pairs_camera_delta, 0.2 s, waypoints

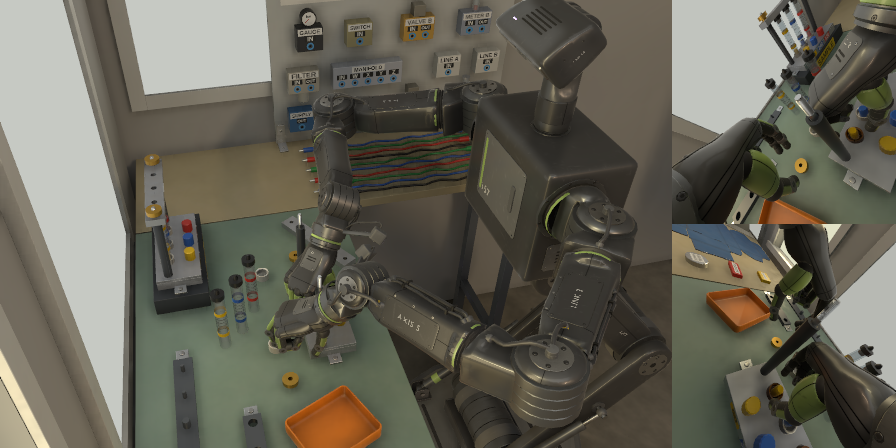R -36 174 1221, 5 83 56, -60 47 -65, 23, tips 15 20 124, 15 73 126, 6 43 75, -10 40 66, -22 39 60. L -61 211 1111, -3 77 64, 96 20 -20, 40, tips 15 -19 125, 24 -74 125, 7 -74 125, -10 -40 66, -21 -39 59. Base. Camera 959, 0 -78 -63

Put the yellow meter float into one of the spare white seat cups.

R: position x=+0 y=+0 z=+3 rotation rx=+0.0 ry=+0.2 rz=+0.0 grip=-2 thumb thumb_x=+0 thumb_y=+2 thumb_z=+0 index index_x=+0 index_y=-3 index_z=+0 middle middle_x=+1 middle_y=+0 middle_z=+0 ring ring_x=+0 ring_y=+0 ring_z=+0 little little_x=+0 little_y=+0 little_z=-1 | L: rotation rx=-0.3 ry=+0.2 rz=+0.3 grip=-1 thumb thumb_x=+0 thumb_y=+0 thumb_z=-1 index index_x=+0 index_y=+0 index_z=+0 middle middle_x=+0 middle_y=+1 middle_z=+0 ring ring_x=+0 ring_y=-1 ring_z=+0 little little_x=+0 little_y=+0 little_z=+0 | base forward=+0 left=+0 turn_left=+0.0
